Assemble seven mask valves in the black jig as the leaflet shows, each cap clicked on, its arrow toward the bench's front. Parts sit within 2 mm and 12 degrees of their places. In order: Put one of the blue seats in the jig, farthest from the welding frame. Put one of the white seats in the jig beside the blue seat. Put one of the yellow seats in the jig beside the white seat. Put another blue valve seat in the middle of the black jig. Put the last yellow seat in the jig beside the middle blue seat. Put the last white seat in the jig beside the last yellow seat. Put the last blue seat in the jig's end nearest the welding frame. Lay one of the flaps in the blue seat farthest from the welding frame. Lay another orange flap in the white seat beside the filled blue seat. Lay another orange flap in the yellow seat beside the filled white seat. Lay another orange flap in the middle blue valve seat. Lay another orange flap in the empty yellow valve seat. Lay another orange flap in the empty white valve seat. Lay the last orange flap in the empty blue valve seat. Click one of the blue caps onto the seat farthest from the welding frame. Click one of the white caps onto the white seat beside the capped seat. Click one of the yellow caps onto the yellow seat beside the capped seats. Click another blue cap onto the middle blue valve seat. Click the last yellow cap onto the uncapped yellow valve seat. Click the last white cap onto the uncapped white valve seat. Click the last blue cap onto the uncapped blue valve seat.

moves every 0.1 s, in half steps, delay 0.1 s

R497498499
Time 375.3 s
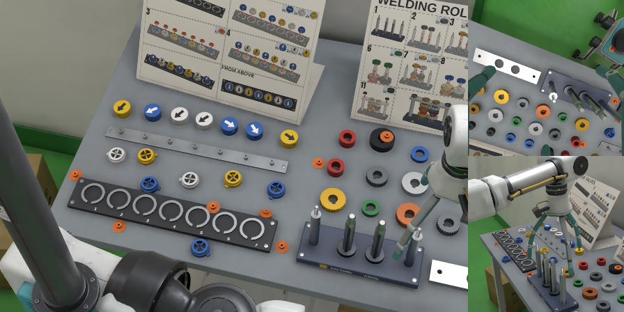C556 R578807420500600500409500541175t500404700i583548700m417548700e577744331

R497496499
hold
Re499510498
Re499518498
Re500524500
Re500528500
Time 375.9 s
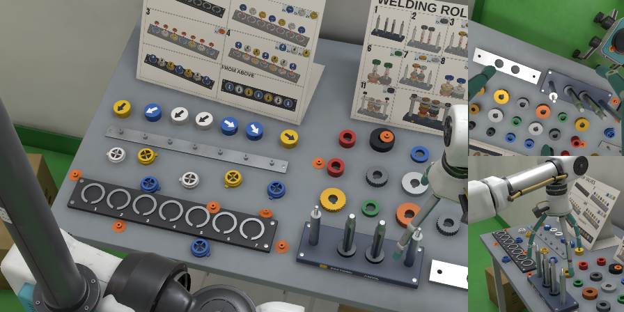C556 R578807420500600500409500541175t500404700i583548700m417548700e577745332

R496494500e501532502
Re501536502
Re501540504
R497496499e502544506
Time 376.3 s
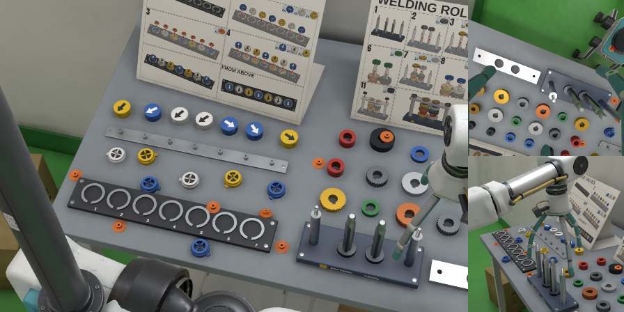C556 R578807420500600500409500541175t500404700i583548700m417548700e578749332

Re502546506
Re503546507
Re503544507
Re504544509
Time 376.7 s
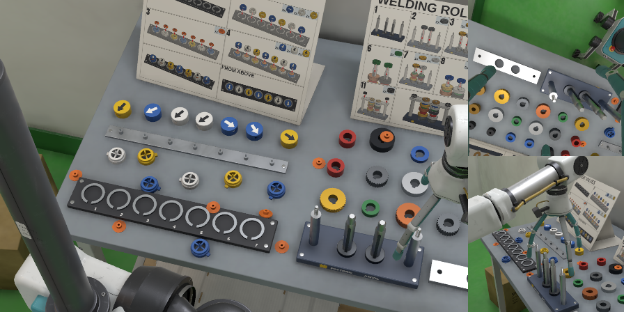C556 R578807420500600500409500541175t500404700i583548700m417548700e578756334

Re504544509
Re504544511
Re504542511
Re504540511
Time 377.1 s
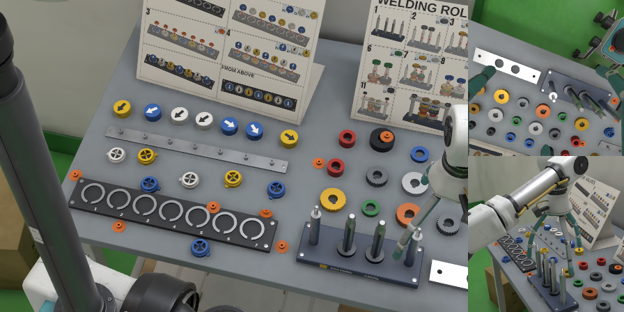C556 R578807420500600500409500541175t500404700i583548700m417548700e579763336

Re504538511
Re504536511
R497498499e505530507
Re503520503
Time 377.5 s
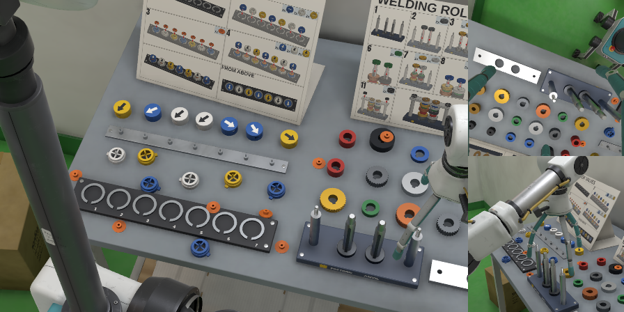C556 R578807420500600500409500541175t500404700i583548700m417548700e579769338

Re501518504
hold
R496500500
hold
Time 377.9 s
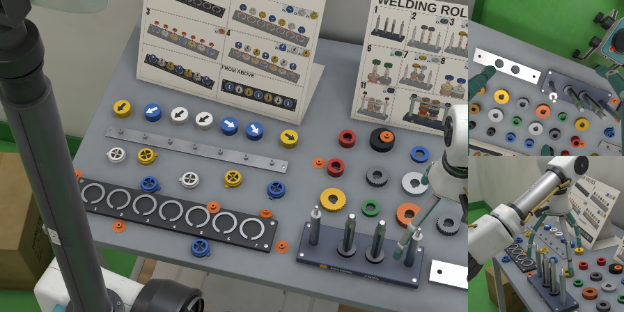C556 R578807420500600500409500541175t500404700i583548700m417548700e580772340

hold
hold
hold
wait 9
B500504500
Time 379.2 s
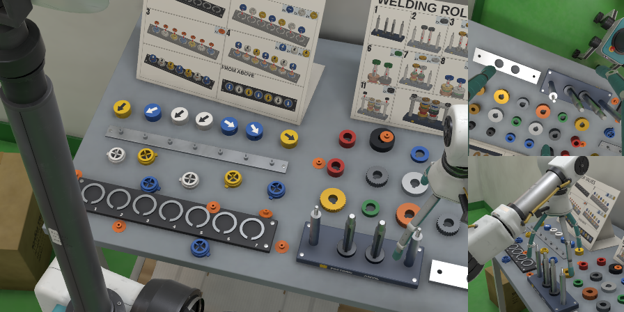C556 R578807420500600500409500541175t500404700i583548700m417548700e580773340

B502515500
B503531500
B504544500
B505550500
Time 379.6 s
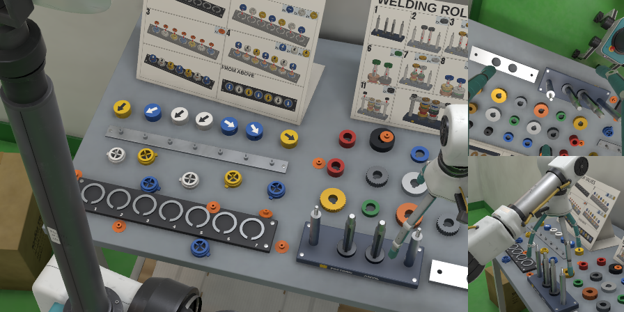C556 R576808421499600500409499541175t500404700i583548700m417548700e575773343

B505545500
B503532500
B501514500
hold
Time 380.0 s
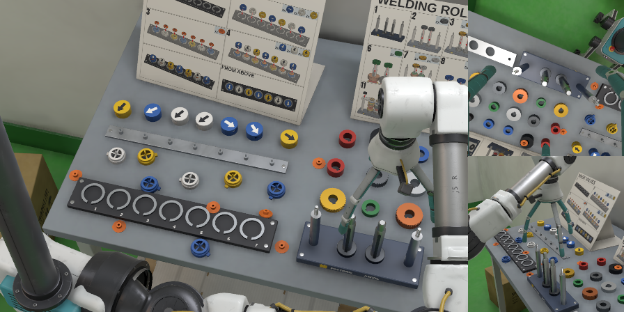C556 R553806434501600499409501541175t500404700i583548700m417548700e558772353

hold
hold
hold
hold
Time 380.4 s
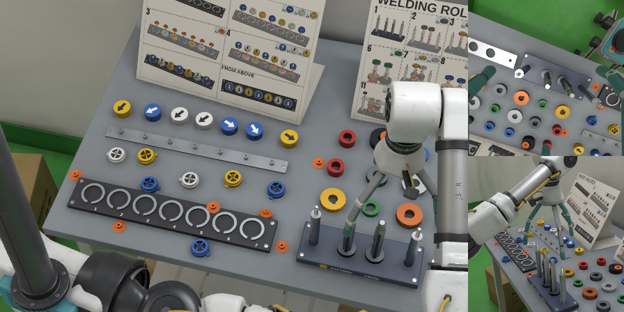C556 R557808432499600500409499541175t500404700i583548700m417548700e558773351

hold
hold
hold
hold
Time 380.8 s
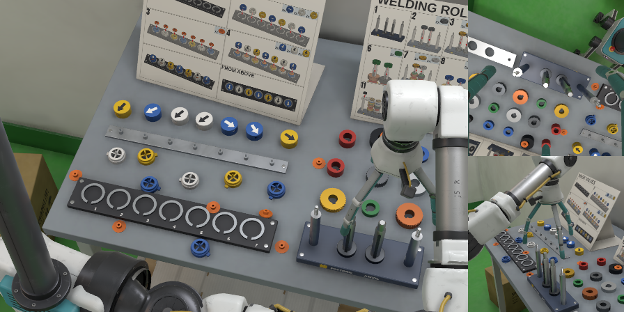C556 R555807433500600500409500541175t500404700i583548700m417548700e558773353

hold
R494504507
R487512520
R470532549
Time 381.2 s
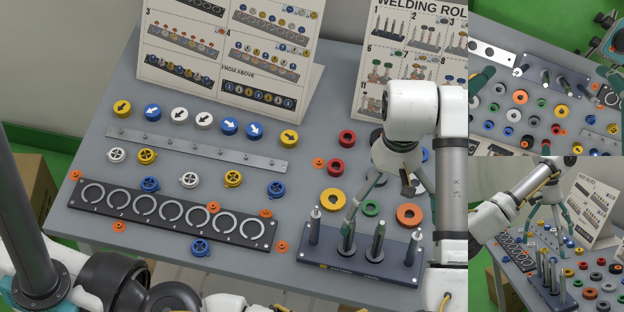C556 R556807433500600500409500541175t500404700i583548700m417548700e558773353

R452552575t500503500i498499500m502499500
R438568592500498500500t500508500i493496500m507496500
R427576598500490500500t500512500i490494500m510494500
R419580593502460499500t500511500i490494500m510495500
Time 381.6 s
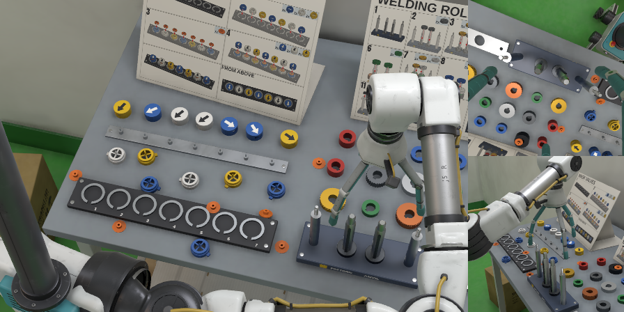C556 R550815443500600500409500541172t500408700i580546700m420546700e559773361

R413580589502426499500t500511500i491495500m509495500
R407580580502400499500t500511500i490495500m509495500e496520575
R399580577501388502500t500511500i488500500m509494500e493520578
R390598570504386499500t500511500i482503502m509494500
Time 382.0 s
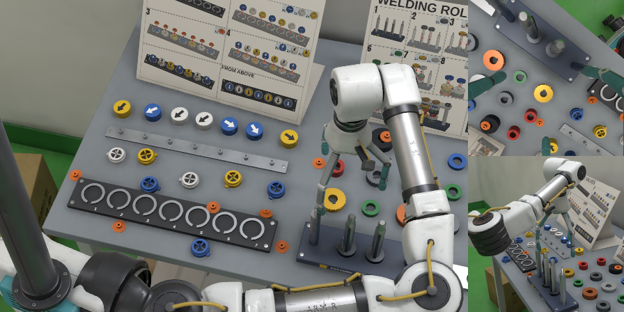C556 R537826457499600499400499509142t500424700i573529698m433539700e559776376

R384614566509386496500t500511500i474504505m510494500
R381616558517390495500t500511500i465504509m510495500
R388616549526400500500t500511500i457504513m510495500
R414610532532424504500t500511500i450503517m510494500
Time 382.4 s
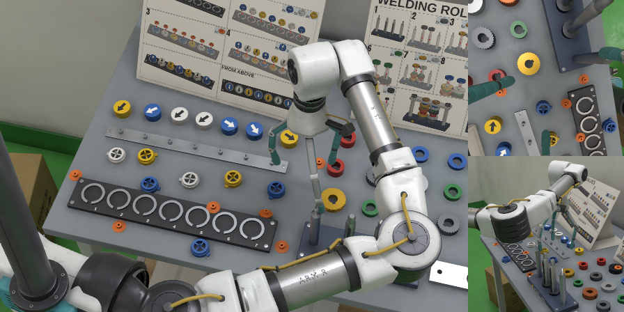C556 R522833466499599487413493451144t500437700i603530684m444532700e554777398

R447602513534452510500t500512500i445499523m510494500
R476582499533478513500t500512500i438491529m510494500
Rt500512500i436484537m510494500
Rt500512500i439481542m510494500
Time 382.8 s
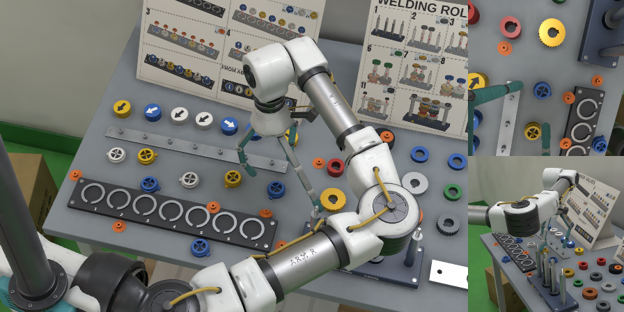C556 R507844474507599486445492417156t500454700i644567657m458524700e549780409

R503542481532508515500t500512500m511494500
R506540483t500506500m510494500
R506540483t500505500m505497500
Rt500503499i437477545m502499499
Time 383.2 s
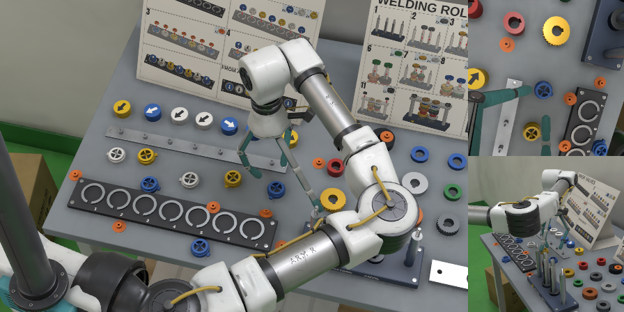C556 R507845474508599486448493415137t500468700i644570655m471517700e549780410

Rt500515496i425469549m516491495
Rt500530490i408460552m535480486
Rt500541482i391449551m550471473
Rt500530486i385446549m538478477
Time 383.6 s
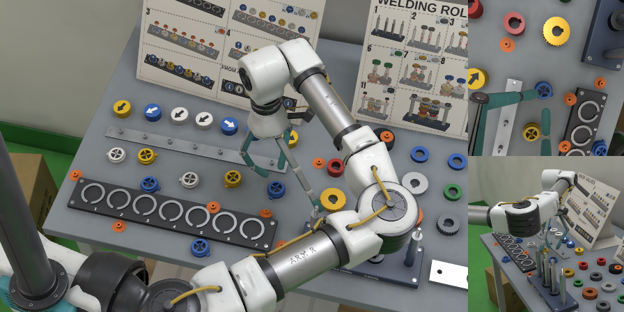C556 R507845474508599486448493415111t500486695i644570655m490506694e549780410

Rt500514494i389449549m518486490
Rt500494504i395452548m485502511
Rt500485508i403457548m473509518
R507536484t500481508i412462547m468514517
